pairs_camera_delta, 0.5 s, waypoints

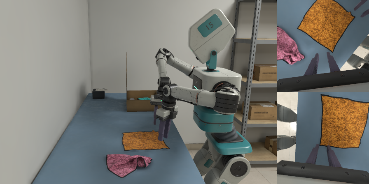R 124 190 1514, -11 97 24, -99 -9 -7, 34. L 127 232 1260, -11 93 35, 65 -20 73, 34. Base. Camera 611, 0 -97 -24

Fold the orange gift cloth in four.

R: position x=-24 y=-5 z=+1 rotation rx=+0.2 ry=+0.5 rz=-3.8 grip=+7 | L: position x=-26 y=-3 z=-9 rotation rx=-4.1 ry=-29.1 rz=-14.2 grip=+6 | base forward=+0 left=+0 turn_left=+0.0
